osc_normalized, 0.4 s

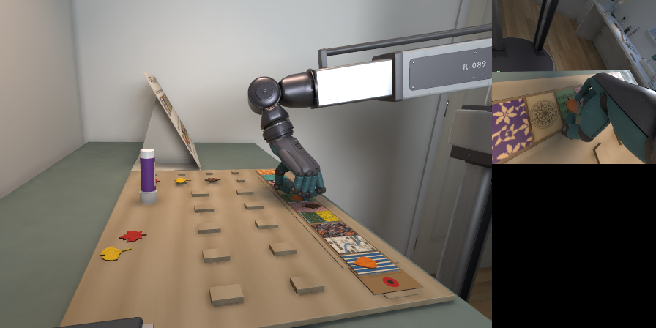R 556 -135 873, 6 -10 -99, -54 83 -12, 13, tips 17 25 104, 18 70 105, 6 37 87, -8 32 78, -18 33 71. Base. Camera 880 365 1100, -37 -89 -26, -93 36 5

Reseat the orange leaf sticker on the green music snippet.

[0.024, -0.033, -0.007, 0.000, 0.000, 0.000, 0.72, 0.000, 0.000, 0.000, 0.000, 0.000, 0.000, 0.000, 0.000, 0.000, 0.000, 0.000, 0.000, 0.000, 0.000, 0.000, 0.000, 0.000, 0.000]
